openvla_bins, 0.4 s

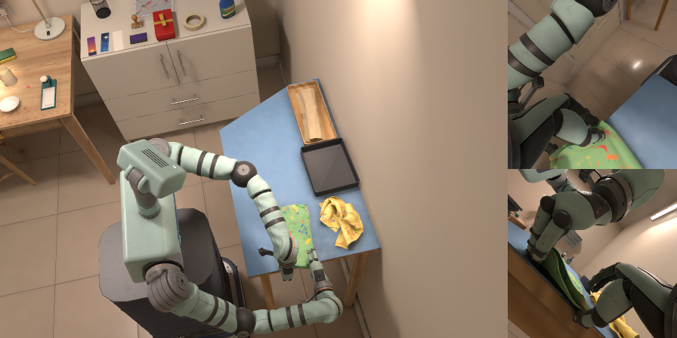R 207 325 1656, -5 -24 97, -17 -95 -24, 44, tips 13 11 104, 18 67 105, 4 68 105. L 106 353 1654, -4 0 100, -24 -97 0, 0, tips 13 -29 105, 18 -41 105, 3 -39 106. Base. Camera 1616, -9 -52 -85

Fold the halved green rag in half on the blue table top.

128 131 127 128 128 128 98 128 131 128 128 123 128 128 123 128 128 128 128 128 128 128 1 128 128 128 128 128 128 128 128 128 128 128 128
